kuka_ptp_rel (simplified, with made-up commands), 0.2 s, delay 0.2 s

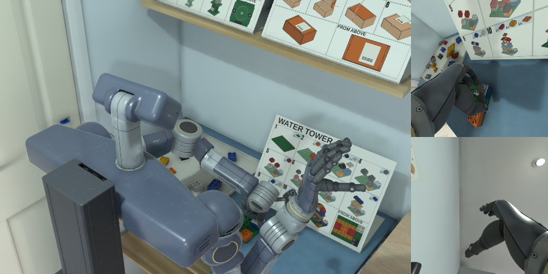R joints 23 19 24 144 33 -12 -50, 294 -416 529, 53 -74 41, -13 41 90, 96, tips 15 -12 123, 21 106 124, 4 106 125, -13 107 122, -28 104 102. L joints -17 81 -100 67 57 -102 130, 463 -85 32, 0 0 -100, -71 -70 0, 16, tips 18 -25 107, 18 -67 108, 6 -45 63, -10 -43 56, -22 -42 51. Torso joints 545. Base. Camera -584 -744 1229, 62 53 -58, 65 -76 1

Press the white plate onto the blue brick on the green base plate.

R: PTP_REL {A1 -0.06, A2 0.01, A3 -0.02, A4 -0.04, A5 -0.05, A6 0.03, A7 -0.02}
L: PTP_REL {A1 -0.08, A2 -0.89, A3 -0.33, A4 -0.28, A5 -0.58, A6 0.57, A7 0.32}
L: GRIP(0.4)
